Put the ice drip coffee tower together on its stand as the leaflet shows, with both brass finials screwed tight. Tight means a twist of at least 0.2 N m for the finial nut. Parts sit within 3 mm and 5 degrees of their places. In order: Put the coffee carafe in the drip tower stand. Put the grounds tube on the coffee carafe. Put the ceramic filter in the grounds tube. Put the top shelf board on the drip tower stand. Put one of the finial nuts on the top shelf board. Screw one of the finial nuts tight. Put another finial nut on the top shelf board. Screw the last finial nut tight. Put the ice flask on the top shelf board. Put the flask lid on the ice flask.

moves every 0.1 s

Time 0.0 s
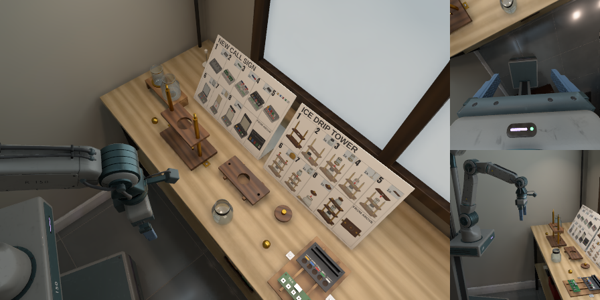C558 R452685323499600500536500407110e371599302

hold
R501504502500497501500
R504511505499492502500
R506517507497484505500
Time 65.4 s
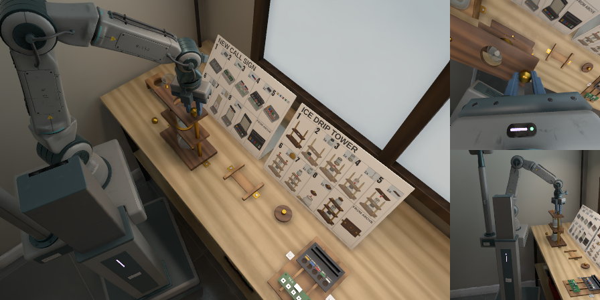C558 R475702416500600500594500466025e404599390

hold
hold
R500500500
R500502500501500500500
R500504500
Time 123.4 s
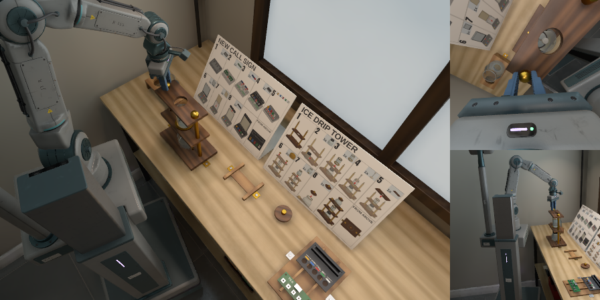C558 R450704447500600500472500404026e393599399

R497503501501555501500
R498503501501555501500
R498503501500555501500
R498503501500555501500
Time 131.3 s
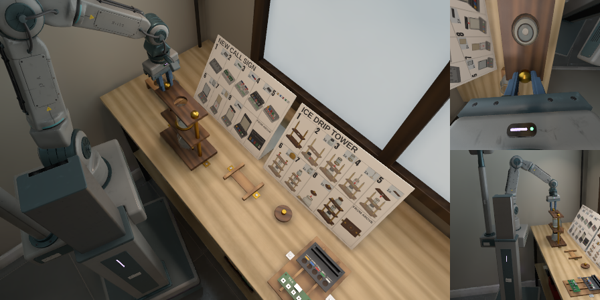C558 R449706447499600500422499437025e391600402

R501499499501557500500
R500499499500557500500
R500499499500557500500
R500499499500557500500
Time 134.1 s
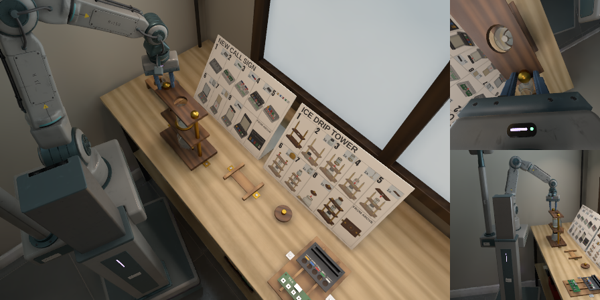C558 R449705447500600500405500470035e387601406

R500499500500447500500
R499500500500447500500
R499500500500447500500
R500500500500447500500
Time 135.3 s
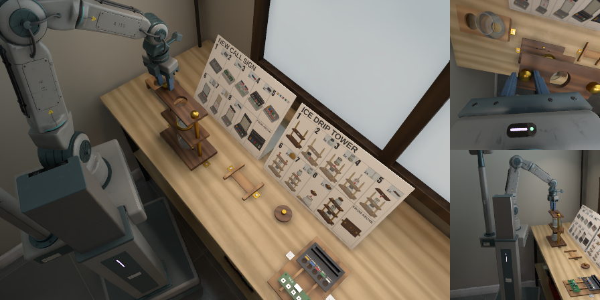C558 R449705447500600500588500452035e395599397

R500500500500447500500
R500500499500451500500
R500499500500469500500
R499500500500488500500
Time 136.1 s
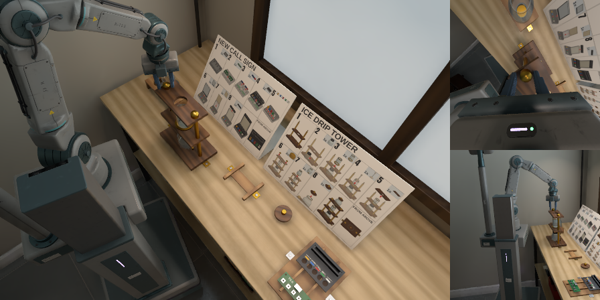C558 R449705447500600500599500515033e396599396

R500500500500544500500
R498500500500556500500
R499500500500558501500
R499501500500558501500
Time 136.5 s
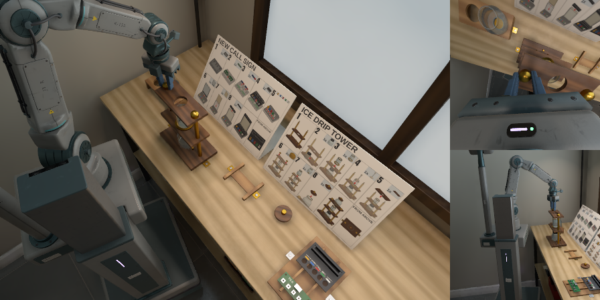C558 R450705447500600500584500446026e395599397

R499501500500558501500
R499501500501557501500
R499501500501557501500
R499501500501558501500e493502507
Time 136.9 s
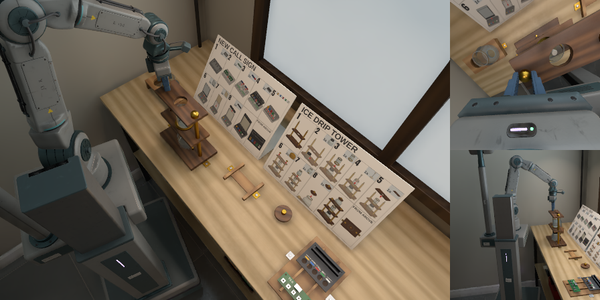C558 R450705447500600500516500401026e393599399

R500501500501558501500
R500501500501557500500
R500502500501557500500
R500502500501558500500
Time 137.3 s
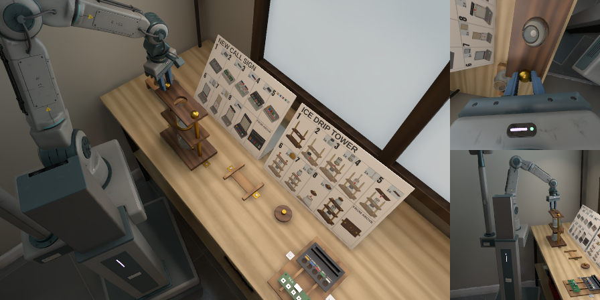C558 R450705447500600500437500422026e390600402

R500502500501556500500
R500502500501546500500
R500502500501535500500
R500502500500530500500
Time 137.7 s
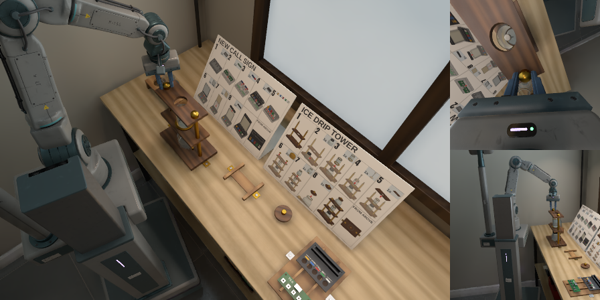C558 R450705447500600500402500478026e387601405

R500502500500529500500
R500502500500529500500
R500502500500528500500
R500502500500518500500
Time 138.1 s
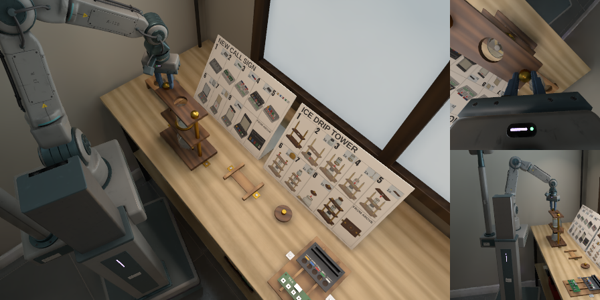C558 R450705447500600500402500519025e384602409

hold
hold
hold
hold
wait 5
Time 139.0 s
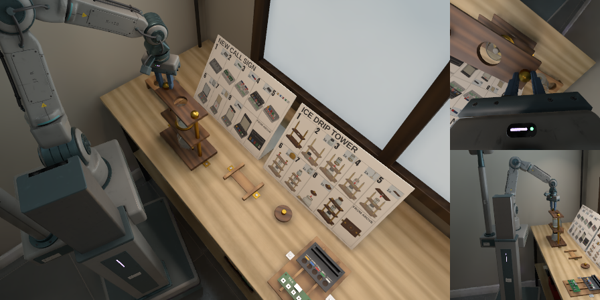C558 R450705447500600500403500525025e383603410

hold
R500501499500508500500
R500501499500516500500
R500501500500519500500e492505512
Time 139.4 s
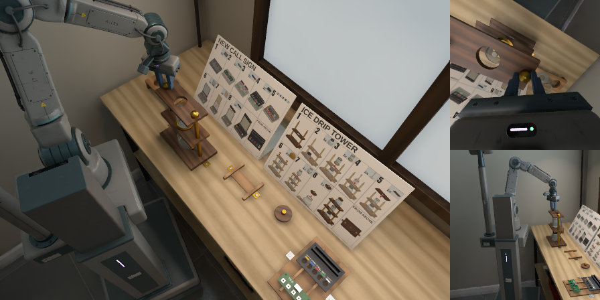C558 R450705447500600500407500538025e382603411

R500501500500519500500
R500501500500513500500
hold
hold
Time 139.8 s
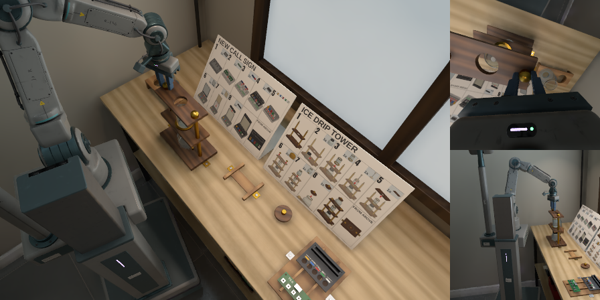C558 R450705447500600500413500550025e380604414

hold
hold
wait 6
R500501500500501500514
hold
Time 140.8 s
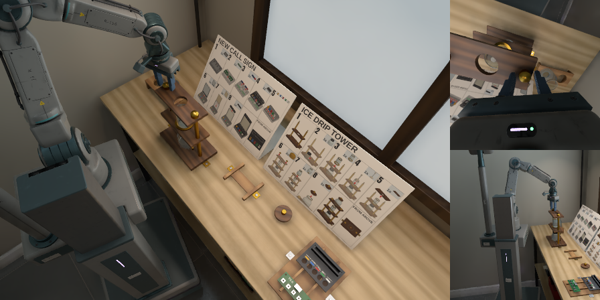C558 R450705447500600500414500551039e380604414

R500501500
hold
R500495500
R500485500
R499478502500498500500
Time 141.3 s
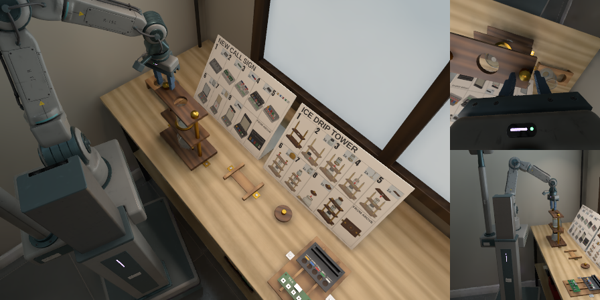C558 R450703447500600500414500551039e379604412

R499477506500496500500
R497482517500490500500
R495489530499480500500
R493501539499471500540
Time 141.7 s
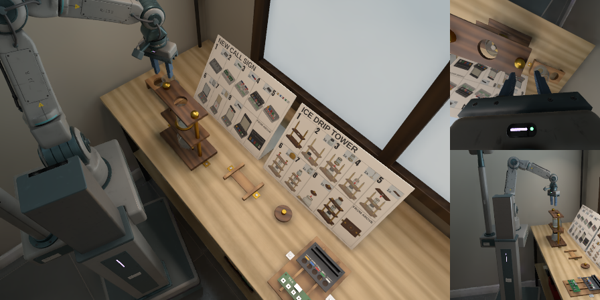C558 R449695454500600500407500537039e379603411

R493514541500466500540
R493525537500464501540
R494531533500463501500
R495535530501463500500
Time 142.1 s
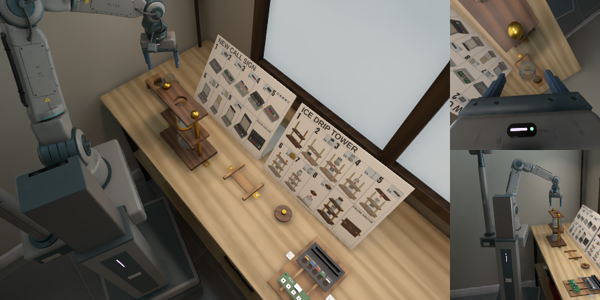C558 R446704470499600499401499486085e382609422

R495537527501463500500
R495537525501464500500
R496536524501465500500
R496532521501468500500
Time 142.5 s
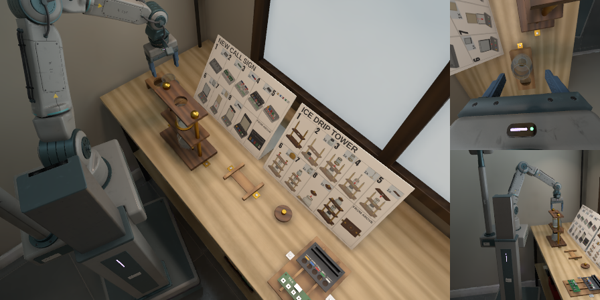C558 R444720481499600499422499438085e387615432

R496527517501473500500
R497520513500480500500
R499514509500486500500
R500508506501492500500
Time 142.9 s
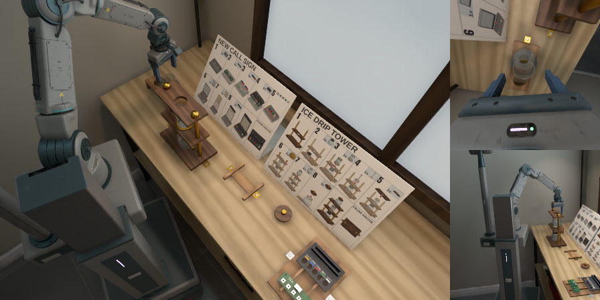C558 R443729487499600499445499416085e391620438

hold
R499501500
R499500499500500500500
hold
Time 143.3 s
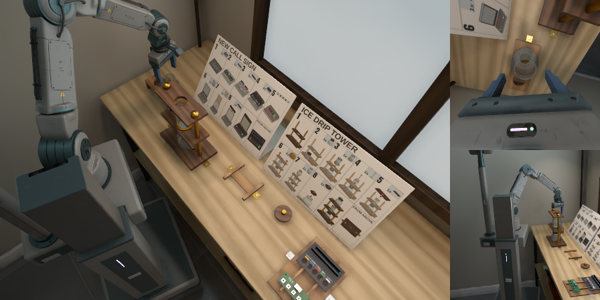C558 R443730487499600500448500415085e391620438

hold
hold
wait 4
R502508499500500499500
R503515498
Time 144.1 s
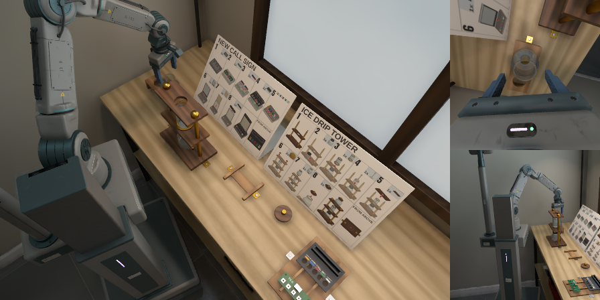C558 R443732487500600500448500415085e391620438

R502520499
R501519500
R501517499
R500513500500500500464
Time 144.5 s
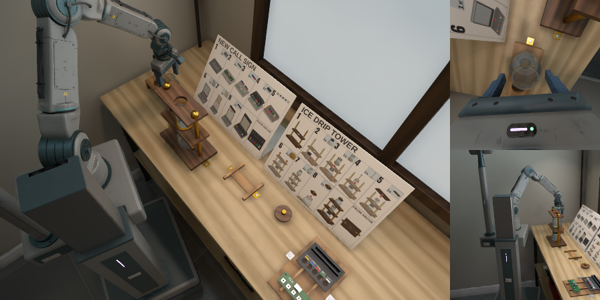C558 R444739486500600500448500415082e393624442

R500507500
hold
hold
R500499500
R500491500500500499494
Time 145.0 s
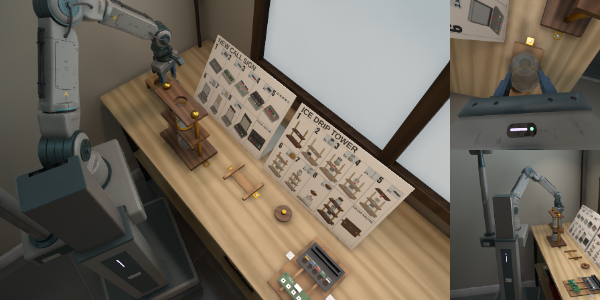C558 R444740487500600500448500415054e393624443

R500481500
R500471499500499500500
R502465499500497500500
R507460497500490500500
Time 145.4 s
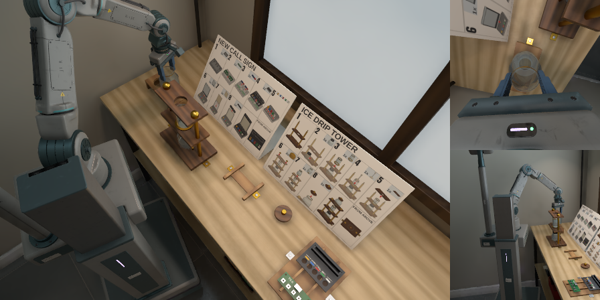C558 R444728486501600500451500413054e391620438

R511457495500482500500
R516456492500477500500
R518457491500475500500
R518458490500474500500
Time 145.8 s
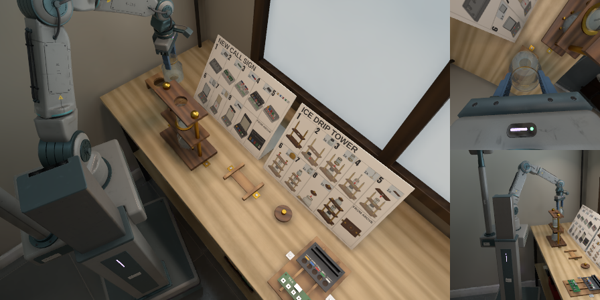C558 R451710483500600500483500402054e394613428

R519458488500473500500
R520456485500474500500
R521455482500474500500
R520456477499476499500
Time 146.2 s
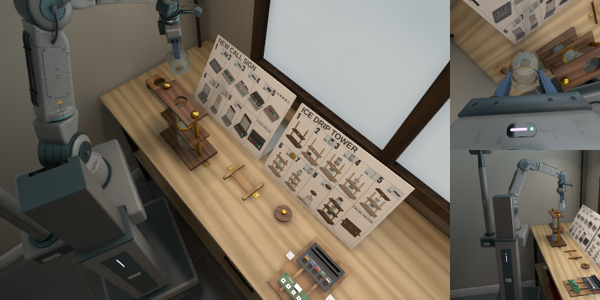C558 R459691476500600500521500402054e399607418

R519458473499477499500
R516462466500480500500
R513467460500482500500
R507476453500484500500
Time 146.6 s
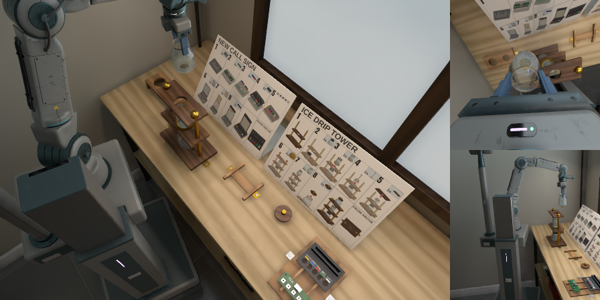C558 R465676461501600500548500413054e400602406

R502485450499487500500
R498494449499490500500
R495500452500492500500
R494505459500494500500
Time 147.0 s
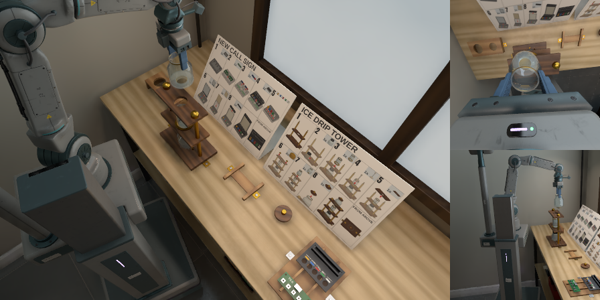C558 R464675440500600501561500421054e396597389

R494506467
R495505478499498500500
R496503486
R498502493
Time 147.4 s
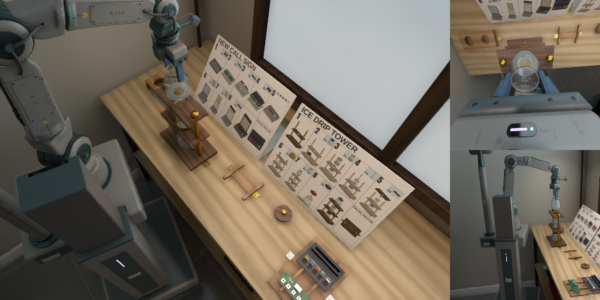C558 R462677432500600500563500422054e394596380

hold
hold
hold
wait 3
R500500500
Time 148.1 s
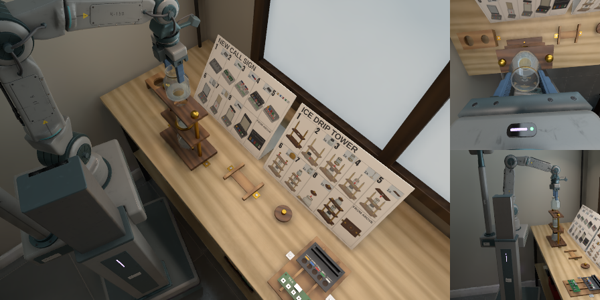C558 R462677432500600500563499422054e394596380

R500502500
R501505499501500500500
R501505499
R500505499
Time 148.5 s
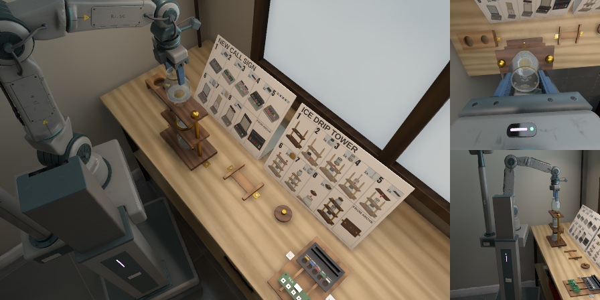C558 R462679431500600501563500422054e394596380

R500505500
R500505500
R500505500
R500505500
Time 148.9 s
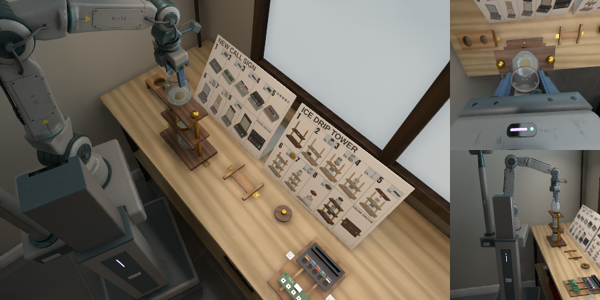C558 R462681431500600501563500422054e394596381

R500505500
R500505500
R500505500
R500505500
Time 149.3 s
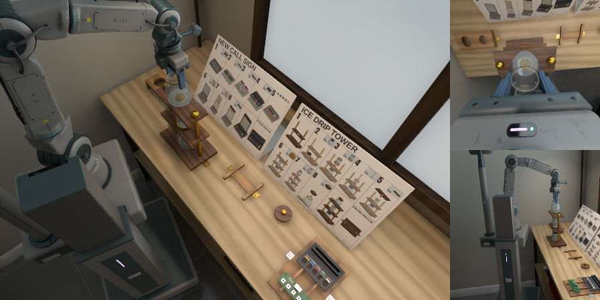C558 R462684431500600501563500422054e395596382

R500505500
R500505500
R500505500
R500505500
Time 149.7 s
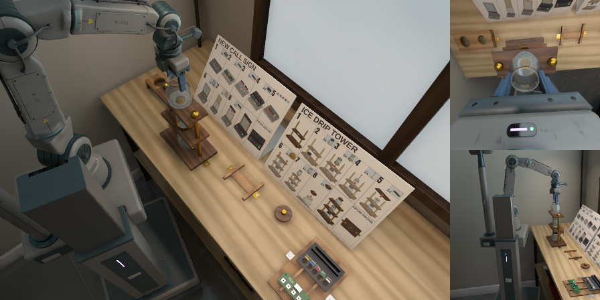C558 R462686431500600500563500422054e395596383

R500505500
R500504500
hold
hold
R500499500
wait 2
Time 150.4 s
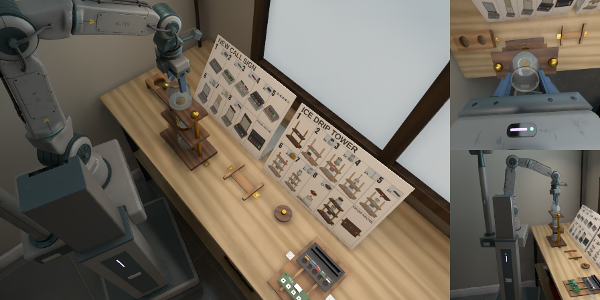C558 R463687431500600500563500422054e395597383

hold
R500500500500500500520
hold
hold
hold
